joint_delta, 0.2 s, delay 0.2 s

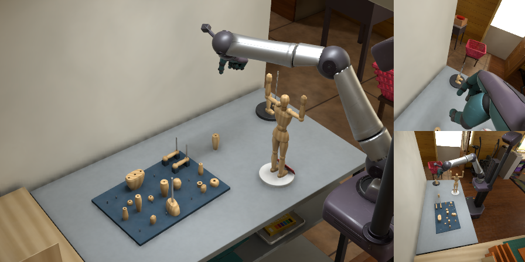R joints -11 40 20 55 -56 84 121, 697 98 367, 37 3 -93, 12 -99 2, 18, tips 15 24 124, 15 70 125, 7 43 74, -10 40 66, -21 39 60. Torso joints 606. Base. Camera -703 1328 1517, 62 -49 -61, -62 -79 0

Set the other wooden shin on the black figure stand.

R435498539567474432503500t500500500i500499500m500500499r500500500l500500500 B500500500
